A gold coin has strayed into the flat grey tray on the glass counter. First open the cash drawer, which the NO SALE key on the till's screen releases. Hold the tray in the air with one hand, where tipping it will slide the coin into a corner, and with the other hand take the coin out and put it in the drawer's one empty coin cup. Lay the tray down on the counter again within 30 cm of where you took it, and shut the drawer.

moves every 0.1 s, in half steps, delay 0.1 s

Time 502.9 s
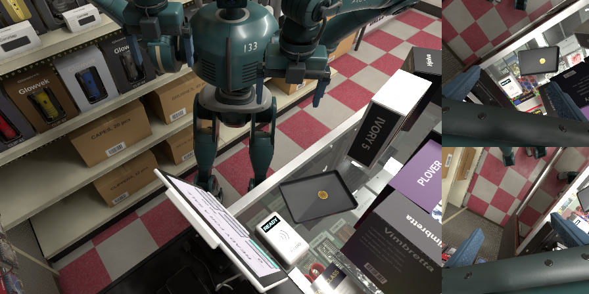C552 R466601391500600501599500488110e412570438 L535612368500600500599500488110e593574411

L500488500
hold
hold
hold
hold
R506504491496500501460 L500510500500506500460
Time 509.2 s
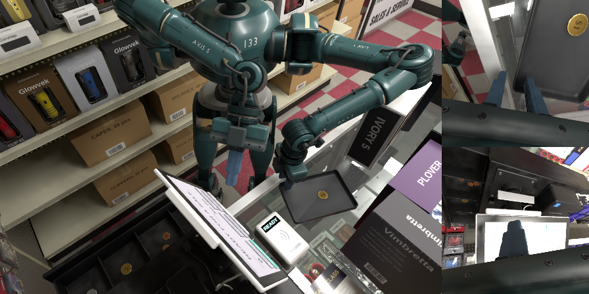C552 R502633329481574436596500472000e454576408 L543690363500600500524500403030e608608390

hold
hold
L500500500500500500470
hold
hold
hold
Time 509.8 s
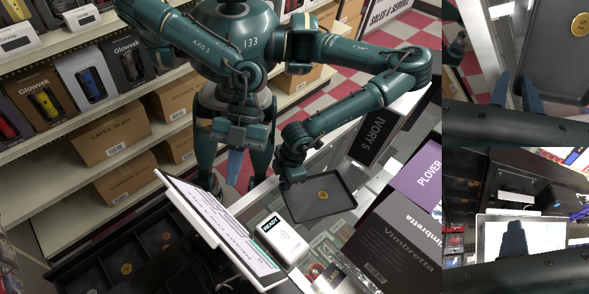C552 R502633329481574436596500472000e454575408 L543691363500600500524500403018e607609390

hold
hold
L500498500
L500490500500494500500
L500480500500488500500
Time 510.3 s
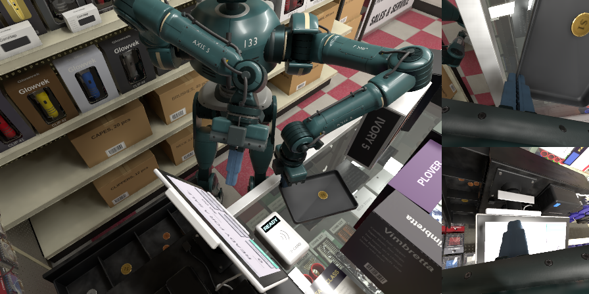C552 R502633329481574436596500472000e454576408 L543691363500600500524500403002e607609390

L499462498497480500500
L499450496497472500500e502472513
L500452493497466500500e498472511
L498462487500464500500e496478505
L496472481500462500500
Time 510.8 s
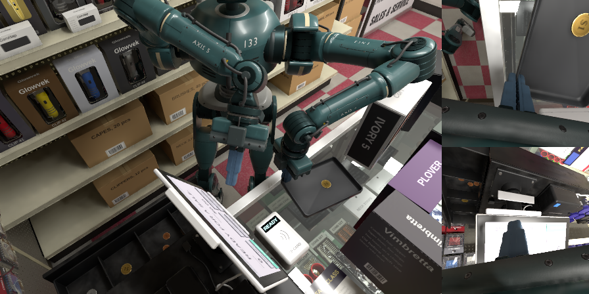C552 R502633329481574436596500472000e454575408 L543680362500600498548498412002e608603393

L495482476500462500500
L494484475500462500500
L495484476500464500500
L494484477500464500500
L494486477500464500500
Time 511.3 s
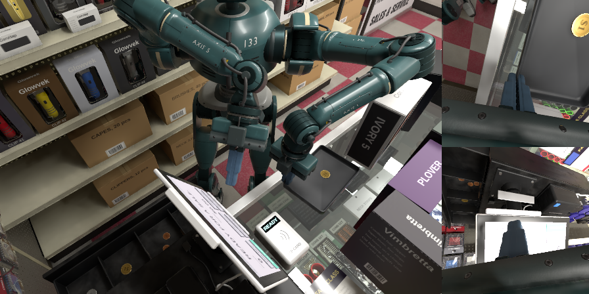C552 R502633329481574436596500472000e454575408 L542676356500600499573499432002e605602391

L495486476502464499500e481486494
L495486476502464499500e481486494
L494484475500464500500e485488496
R501500502500500500538 L495486476500464500500e484492494
R501502504500494500500 L495486476500464500500e484492494
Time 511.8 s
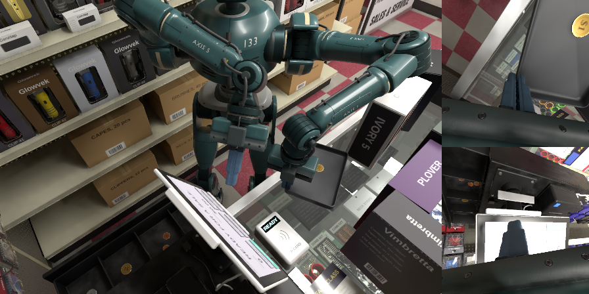C552 R502633329481574436596500472000e454575408 L540672350500600499592500460002e601599390

R501506512503488500500 L495486476500464500500e484492494
R501510519507480503500 L495486476499462498500e482488496
R502514526508472504500 L495488476497462500500
R504516529510466503500 L494492475496464498500
R503516532510464503500e455498506 L494494475496464498500
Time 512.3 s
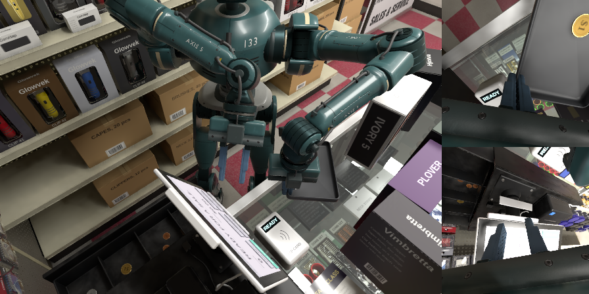C552 R503635333489577437599502486036e448575409 L539668343500600498600499494002e596597388

R502520533510464503500e456500504 L495494476495464496500
R503520535510464503500 L497492475493464497500
R504518536511464502500 L497492475493464497500
R503518535511464502500 L495494476494464499500e487508489
R503518535510462503500 L495494476494464499500e487510489
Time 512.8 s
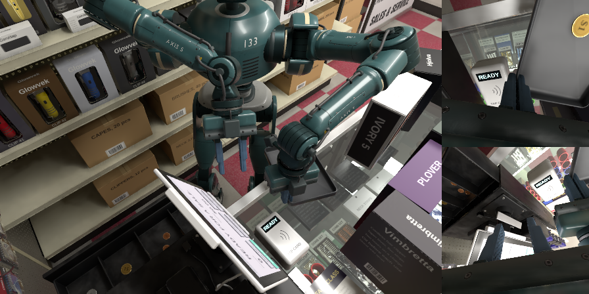C552 R504640342508582443598504520038e436576409 L538666337504600494596498528002e591595387

R503518535511464505500 L495494476496464498500
R503518535511464505500 L495492476495466496500
R501518536510464503500 L495492476493464497500
R501518536511464502500e468520493 L496492478493464497500
R502520538511464502500 L496490478492466496500
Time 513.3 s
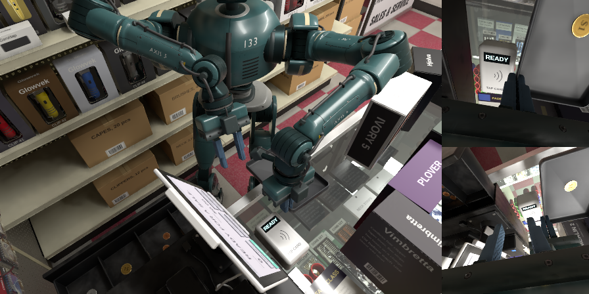C552 R505644352523587456585504552038e425581408 L537665330509599491581499559002e586595384

R506522535510466503500 L494482485489474491500e476492498
R510528535508472504500 L493472493485484486500e478490501
R523534528505482504500 L492464503482492481500e477478506
R536544523503490500500 L491462509479496478500
R543550518 L493470507484500482500
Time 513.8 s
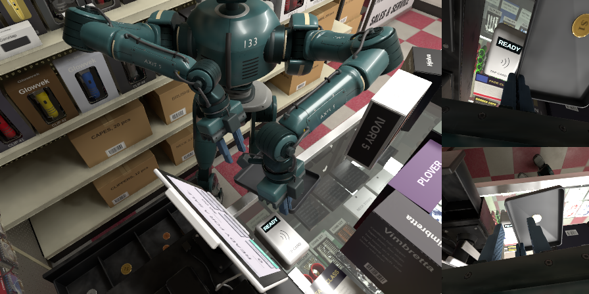C552 R508652362531591471567501574038e423587404 L535658327523595479566500575002e578590385

R542548514 L494482505492500489500
R533536508500500500500 L497492502496500495500
R522524506
hold
R501502502
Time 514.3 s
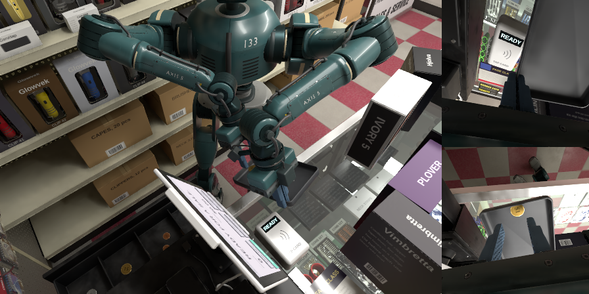C552 R517662365532591472566500575038e430589400 L534654328530591473566500575002e576588386

hold
hold
R502514503e507496500
R504530505e512500496
R506538501
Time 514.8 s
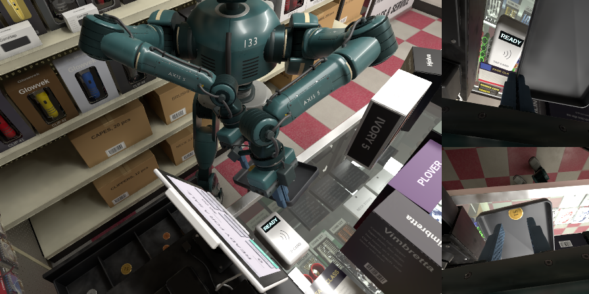C552 R517664365532591472566500575038e431589400 L534654328530591473566500575002e576588386

R509538496501500502500
R508528494
R506518495
R502508496
hold
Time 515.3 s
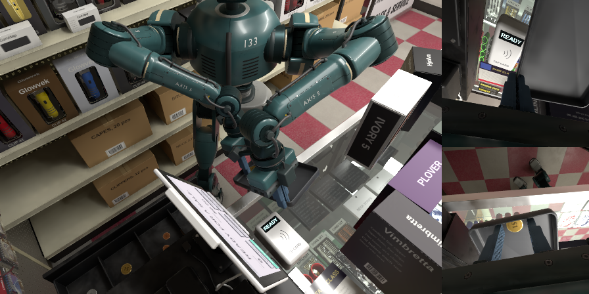C552 R519671364531591472566500575038e435591398 L534654328531591472566501575002e576588386

L498498501503500500500
R500502500500500500484
hold
hold
hold
